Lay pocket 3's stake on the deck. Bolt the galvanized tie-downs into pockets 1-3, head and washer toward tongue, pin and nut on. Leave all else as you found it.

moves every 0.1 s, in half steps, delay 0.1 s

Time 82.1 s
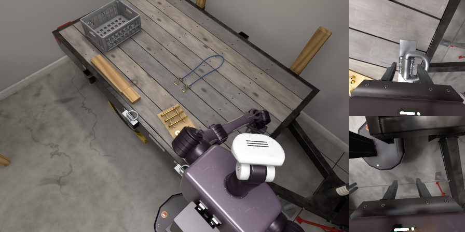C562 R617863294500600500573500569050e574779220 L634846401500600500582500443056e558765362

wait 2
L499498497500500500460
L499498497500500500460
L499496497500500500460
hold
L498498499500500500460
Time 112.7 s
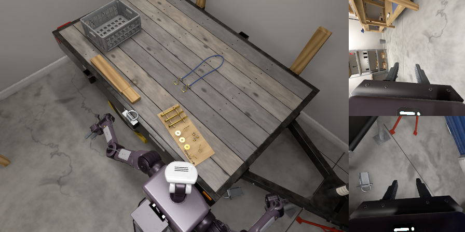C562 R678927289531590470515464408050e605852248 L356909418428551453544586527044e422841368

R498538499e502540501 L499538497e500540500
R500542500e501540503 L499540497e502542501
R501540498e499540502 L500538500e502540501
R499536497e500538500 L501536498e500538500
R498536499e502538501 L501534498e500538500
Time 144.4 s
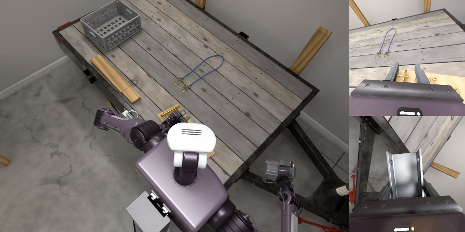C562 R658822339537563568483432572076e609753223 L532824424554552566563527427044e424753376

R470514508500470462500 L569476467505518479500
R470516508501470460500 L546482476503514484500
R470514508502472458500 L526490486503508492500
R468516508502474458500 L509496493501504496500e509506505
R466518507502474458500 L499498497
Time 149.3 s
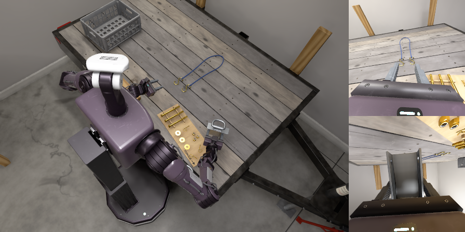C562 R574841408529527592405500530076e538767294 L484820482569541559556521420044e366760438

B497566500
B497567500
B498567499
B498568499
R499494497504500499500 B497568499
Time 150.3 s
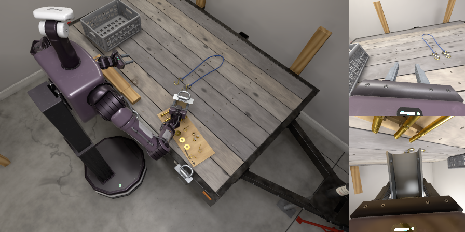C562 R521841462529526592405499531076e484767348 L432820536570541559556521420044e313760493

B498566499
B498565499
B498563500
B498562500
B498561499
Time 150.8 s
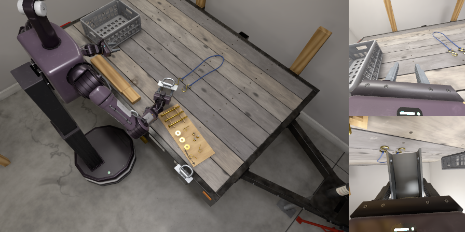C562 R496841488530526592405499531076e459767374 L406820562570541559555521419044e288760520

B498559499
B498556499
B498554500
B498552500
B498550499
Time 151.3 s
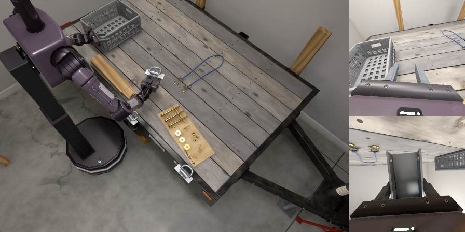C562 R473841511530526592405499531076e436767398 L384820586570541559555521419044e266760543

B498548499
B498545500
B498541500
B499538499
B499536499
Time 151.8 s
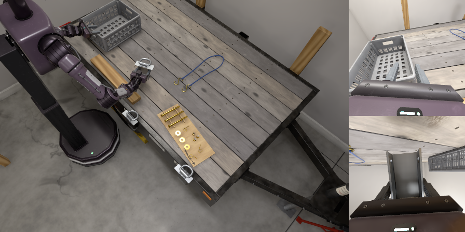C562 R455841530530526592405499531076e418767416 L366820604570541558555521419044e248760562

B499533500
B499529500
B499525500
B499522500
B499519500
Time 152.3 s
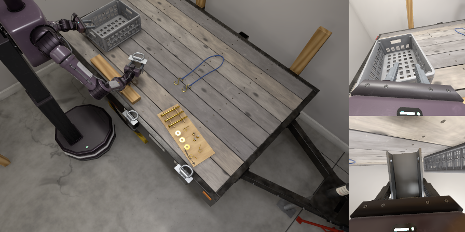C562 R442841544530526592405499531076e404767431 L353820618570541558555521419044e234760577

B499515499
B500511499
B500508500
B500505501
hold
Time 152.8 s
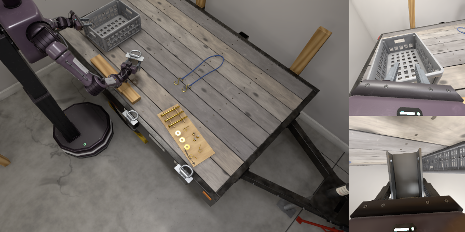C562 R438841548530526592405499531076e400767434 L349820623570541558555521419044e230760581

hold
hold
R497504497
R494516498
R490532499505498498500
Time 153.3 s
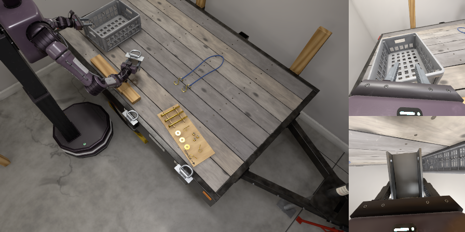C562 R438842548530526592405499531076e400768435 L349820623570541558555521419044e230760581

R489540500506498496500
R490546499
R492540499505500498500
R492530497
R494518498
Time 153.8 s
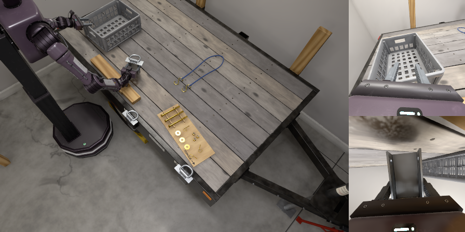C562 R436855548529523593405500530076e393776445 L349820623570541558555521419044e230760581

R499508497501500498500
R497506497
R499502497
R498500499
R498500499
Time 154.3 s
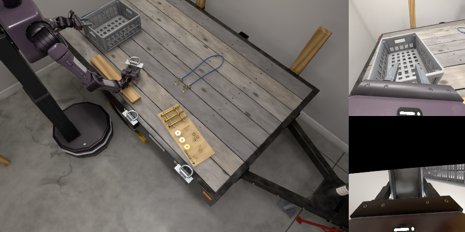C562 R436860548529523593405500530076e391778449 L349820623570541558555521419044e230760581

hold
hold
R498504499501500498532
hold
hold
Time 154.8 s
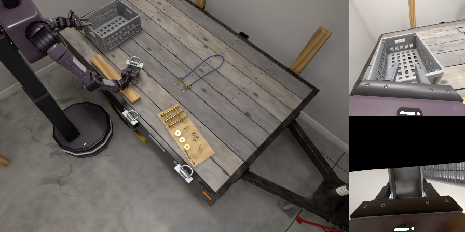C562 R436860548529524593405500530076e391778449 L348820623570541558555521419044e230760581

hold
hold
hold
hold
hold
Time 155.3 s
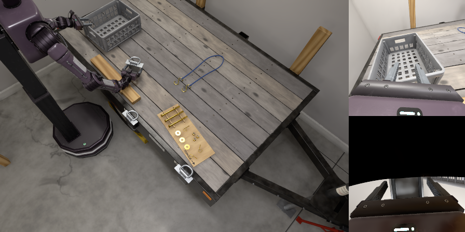C562 R436860549529523593405500530108e390779450 L349820623570541558555521419044e230760581

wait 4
R499498497
hold
hold
R499498497
hold
hold
R495496490
R493492478
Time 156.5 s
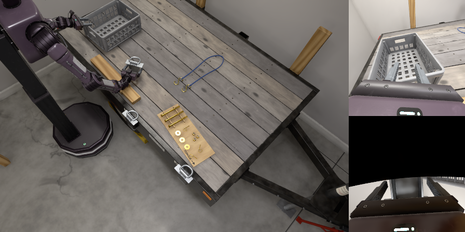C562 R435860548529523593405500530108e390779449 L349820623570541558555521419044e230760581

R488488462
R482484449
R483480445
R483474452
R487462464
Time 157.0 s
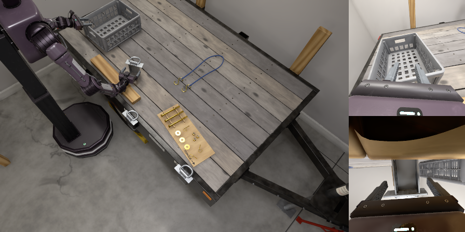C562 R432856536529523593405500530108e392773435 L349820623570541558555521419044e230760581

R491450476
R494442481
R493442483
R494456487
R496474492
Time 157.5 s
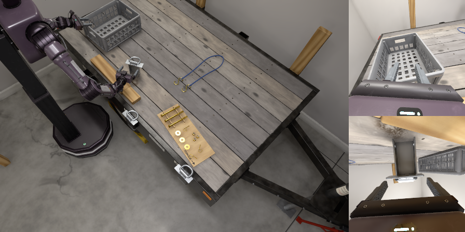C562 R430843530529523593405501530108e396764425 L349820623570541558555521419044e230760581

R498488495
R498494499
hold
hold
hold
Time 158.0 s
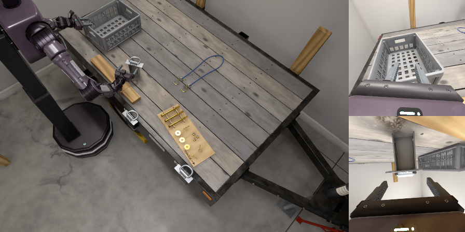C562 R430840530529523593405500530108e397762423 L349820623570541558555521419044e230760581

R502500501501502503500
R507498505502506505500
R516496510503512510500
R524494517505516517500
R533492520507522522500
R543490523510530527500
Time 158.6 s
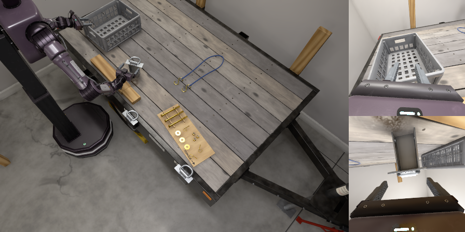C562 R433840532535523591408492537108e397763424 L349820623570541558555521419044e230760581

R548490525514536532500e496520524
R552488527519542536500e496522528
R555486523522546541500e492524529
R557486518526552547500e489524532
R559486514531558551500e488526536
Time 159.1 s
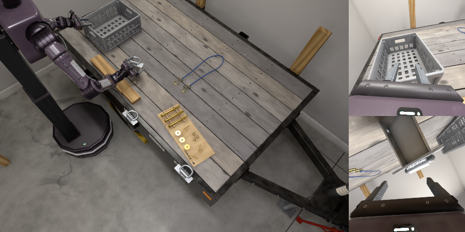C562 R447837539558526578435457563108e395769430 L349820623570541558555521419044e230760581

R554490508537562553500e486528540
R549494500542566555500e485528543
R542496495547570554500e482528547
R533500490550574556500e481526548
R521504488552576556500e482524551
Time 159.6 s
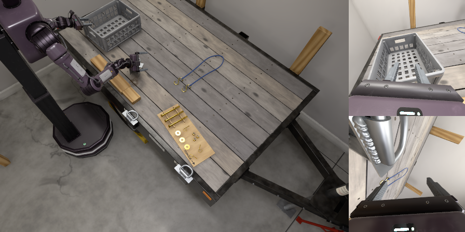C562 R462835541580539546509417555108e391777441 L349820623570541558555521419044e230760581

R512504489553578554500e483520555
R503506492554580553500e484518558
R490506499552582550500e485514562
R486500504550582545500e488510564
R482500509549580542500e490506564
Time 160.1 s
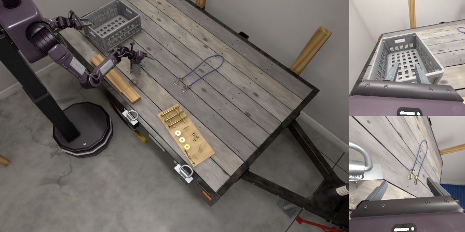C562 R465837539574567512567429479108e386782456 L349820623570541558555521419044e230760581

R478498514545578541500e491502562
R474494519539574539500e493498563
R471492524534570535500e494494561
R466490524529566533500e495492557
R463488527525562532500e494490555
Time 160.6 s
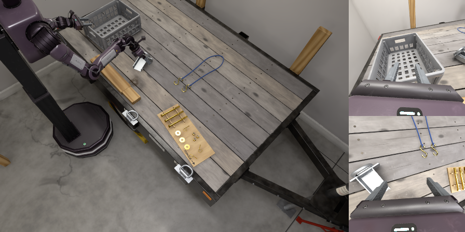C562 R459836545546589498544476414108e383782472 L349820623570541558555521419044e230760581

R461486527521558531500e495488551
R461486527517552529500e494488547
R462486525512546525500e496488543
R463486521509540524500e497486539
R467484520507534522500e497486533
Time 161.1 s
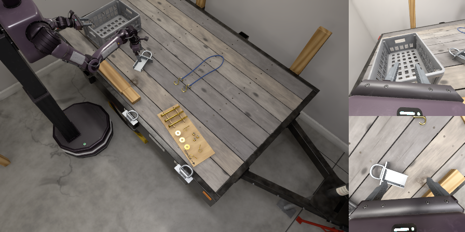C562 R448833553518598498495499400108e381780485 L348820623570541558555521419044e230760581

R471488515504528518500e497488527
R477490511504522514500
R482490509502514511500
R488494504502508507500
hold
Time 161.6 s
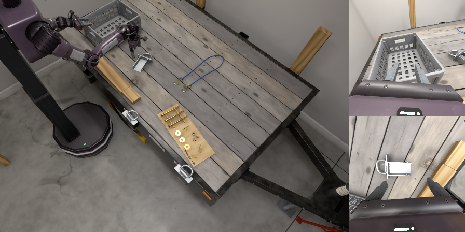C562 R440829558500600500470500404108e380777491 L348820623570541558555521419044e230760581

R499498497
R501498498500500500500
hold
hold
hold
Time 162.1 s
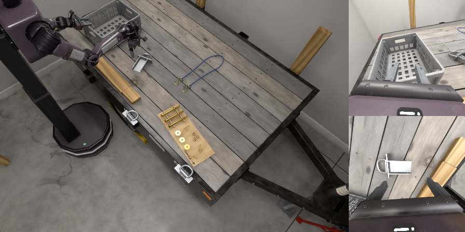C562 R440829558500600500469500405108e380777492 L348820623570541558555521419044e230760581

hold
hold
hold
hold
R509502493502500501460
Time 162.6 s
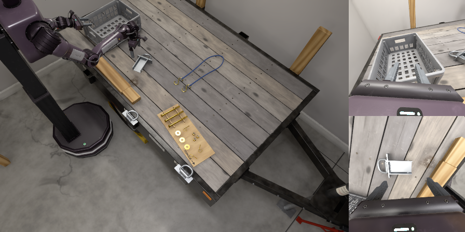C562 R440829558500600500469500405108e380777492 L348820623570541558555521419044e230760581

R520506486505502504460
R540510478508502507460
R557516469514504509460
R575522461517506512460
R587524452516508514460
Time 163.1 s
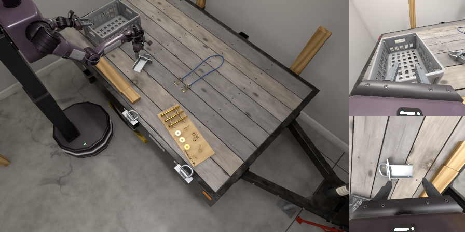C562 R449832554495600507467505406075e382775493 L348820623570541558555521419044e230760581

R586520441512514513460
R580518428507522511460
R573512417502528507468
R568506409498534506500
R558504401492538504500
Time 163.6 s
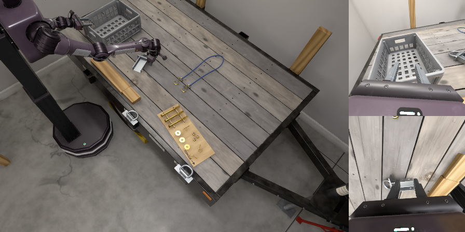C562 R472838537486597518451509413029e398764493 L349820623570541558555521419044e230760581

R549500394489542502500
R540496391485548499500
R531492388484552497500
R520490386482552496500
R516486387481552493500
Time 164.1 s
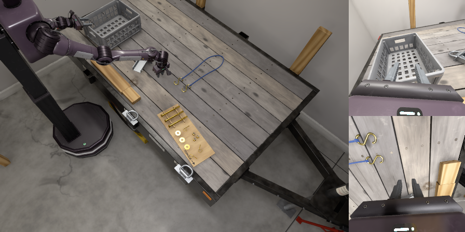C562 R486838508491599512419500441026e405763483 L349820623570541558555521419044e230760581

R509488401484548492500
R503490418487540494500e490522469
R501492443491526497500
R499494466494516498500
R499496485496508499500
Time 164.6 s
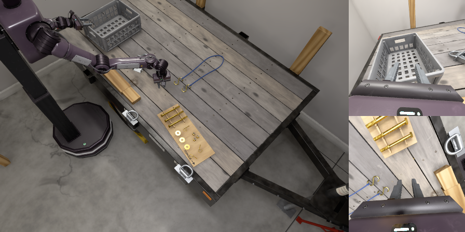C562 R489836483499600501402499478026e402769474 L349820623570541558555521419044e230760581

hold
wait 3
R496498499
hold
hold
hold
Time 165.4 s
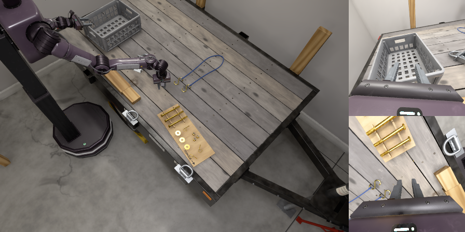C562 R489836482500600499402500482026e402770473 L349820623570541558555521419044e230760581

B499498505
B497494514
B496490524
B494486532
B492482540
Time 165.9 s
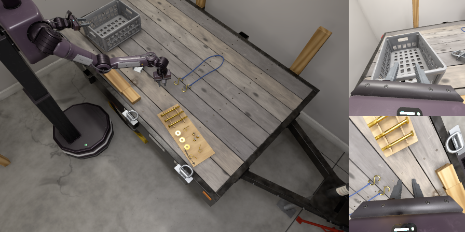C562 R490835490500600499403500475026e404770476 L341820622566541563560521423044e225760572

B491479549
B491476557
B490473562
B488470567
B488468572
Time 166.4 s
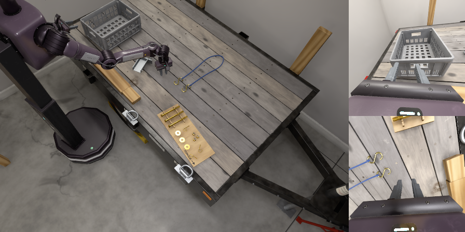C562 R492835515500600499410500457026e410770483 L319820615552541575574521436044e217760547

B488467576
B487466578
B487466578
B487466578
B488467576
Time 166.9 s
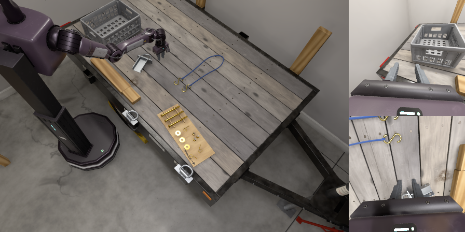C562 R485835552500600499427499432026e416770497 L291820596528541587590521461044e213760502

B488468574
B488469570
R499498497 B489471565
B490474559
B491477553
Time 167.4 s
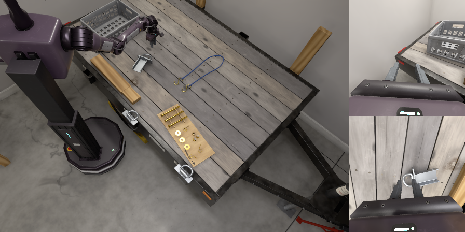C562 R469835582500600499448499415026e418770511 L271820572503541591597521487044e221760460

B492481545
B493485537
B495488528
B497492519
B498496509
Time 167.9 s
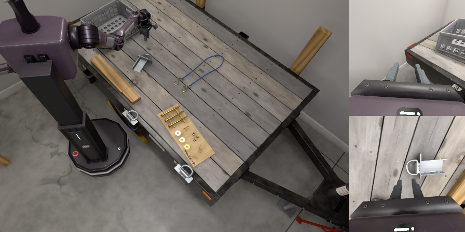C562 R457835597500600499461499408026e417770520 L262820558490541591598521502044e231760437

hold
hold
hold
hold
hold
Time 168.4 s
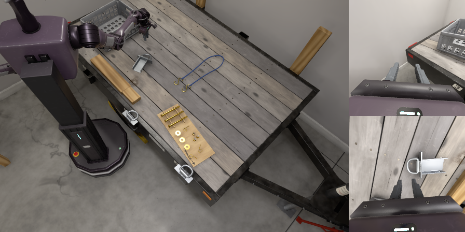C562 R456835598500600499462500408026e417770520 L262820557489541591598521502044e233760434

hold
R501502498 L501504498
R499514497e501512504 L501514498e501518503
R499528497e501530503 L501530498e499534502
R499542497e501538504 L499542497e501544503
R501550498e498536506 L498550499e506548502
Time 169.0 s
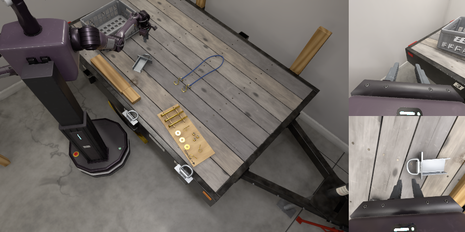C562 R456842598500600499462499408026e416776520 L262826557489541591598521502044e233766434

R501546498e499536504 L501546498e504546501
R501536498e501536504 L501536498e501542503
R499536497e501536504 L501536498e499540502
R499538497e499536504 L499540497e501542503
R499536497e501536503 L499538497e501542503
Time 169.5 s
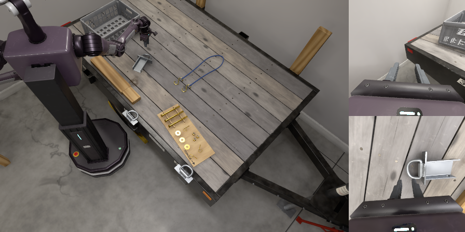C562 R456853598500600499462499408026e416784520 L262837557489541591598521502044e233776435

R501536498e501536503 L501536498e501540503
R501534498e501536503 L501534498e499538502
R499524497e501538503 L501524498e496534501
Re501522503
hold
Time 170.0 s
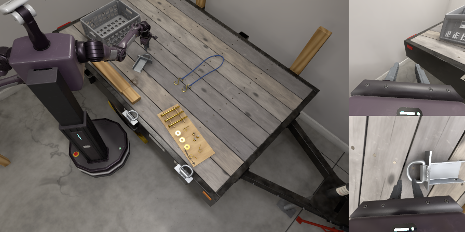C562 R456862598500600499462499408026e416797520 L262846557489541591598521502044e233787434

L499498497
R501500496
hold
R501502498
R501510496
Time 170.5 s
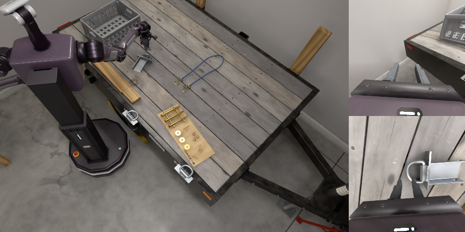C562 R456862598500600499462500408026e417796520 L262846557489541591598521502044e233787434

R502522494
R503538491502502501500
R504548489
R504550489500502500500
R505542493500502500500
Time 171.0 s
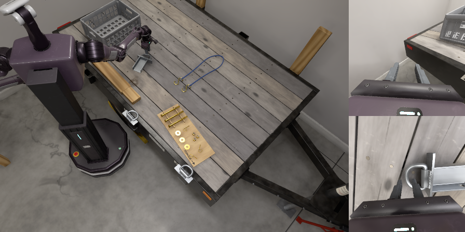C562 R457873596500600500461500408026e416796521 L262846557489541591598521502044e233787434

R504532495
R501524496
R499518497
R499512497
hold
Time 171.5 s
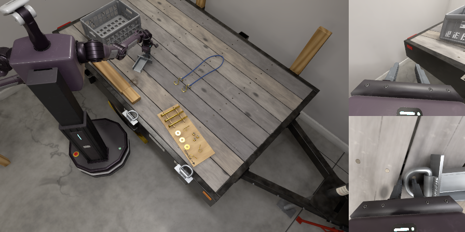C562 R458879595500600500460500408026e417794523 L262846557489541591598521502044e233787434

hold
R499506497
hold
hold
R499502496500500500497
R499500496
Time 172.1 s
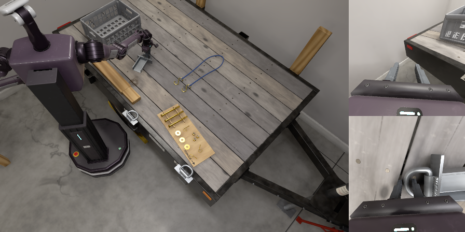C562 R458879595500600500460500408026e417793523 L262846556489541591598521502044e233787434

hold
R499498496500500500497
hold
R501498498500500500497
hold
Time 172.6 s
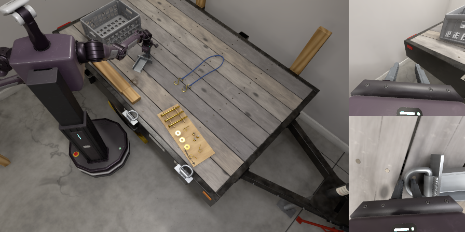C562 R458879595500600500460500408021e417794523 L262846557489541591598521502044e233787434

R499498497500500500497
hold
R499498496500500500497
hold
hold
R499490497
